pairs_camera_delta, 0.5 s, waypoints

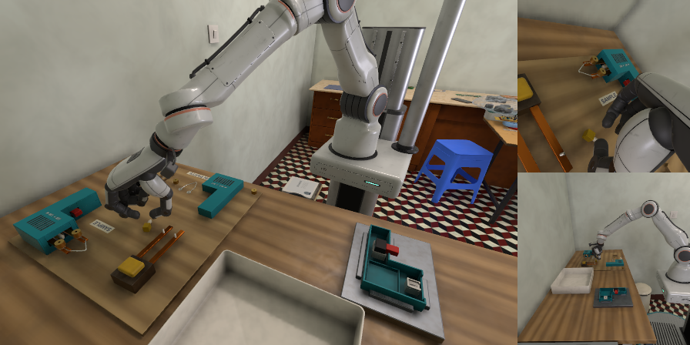R -272 108 591, -1 81 59, -100 1 -3, 9, tips 25 45 155, 25 89 157, 9 62 105, -14 57 94, -30 56 85. Base. Camera 433, 0 -86 -51

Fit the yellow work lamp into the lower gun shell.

position x=+0 y=+23 z=+5 grip=+1 thumb thumb_x=+0 thumb_y=+1 thumb_z=+0 index index_x=+0 index_y=+0 index_z=+0 middle middle_x=+0 middle_y=+0 middle_z=+0 ring ring_x=+0 ring_y=+0 ring_z=+0 little little_x=+0 little_y=+0 little_z=+0 | base forward=+0 left=+0 turn_left=+0.0
